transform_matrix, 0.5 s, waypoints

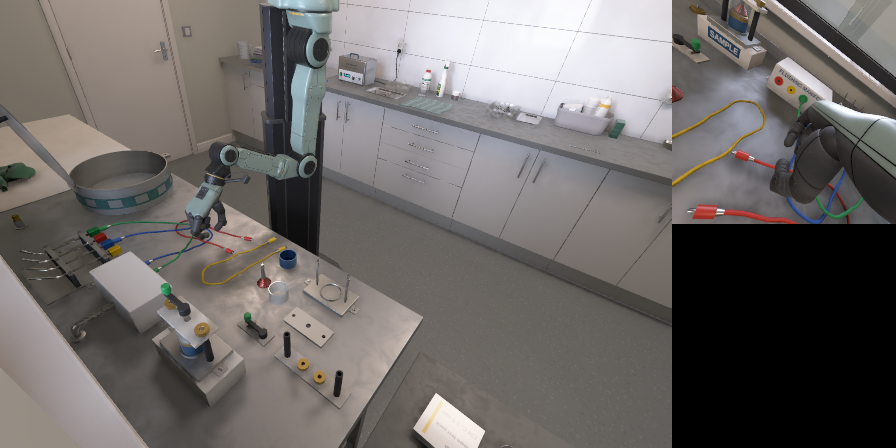R 325 -389 60, 5 5 -100, 59 -81 -1, 12, tips 22 34 128, 23 78 130, 8 52 89, -13 48 79. Base. Camera 1231 -344 745, -74 32 -59, 35 94 7
matrix: 0.804 0.592 0.055 0.325 0.590 -0.806 0.054 -0.389 0.076 -0.011 -0.997 0.060; gripper: 0.012; thumb: 0.022 0.034 0.128; index: 0.023 0.078 0.130; middle: 0.008 0.052 0.089; ring: -0.013 0.048 0.079
base: 0.000 0.000 0.000

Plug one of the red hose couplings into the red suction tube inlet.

matrix: 0.726 0.686 0.055 0.338 0.684 -0.728 0.051 -0.369 0.075 0.001 -0.997 0.041; thumb: 0.022 0.034 0.129; middle: 0.008 0.053 0.090; ring: -0.014 0.048 0.079
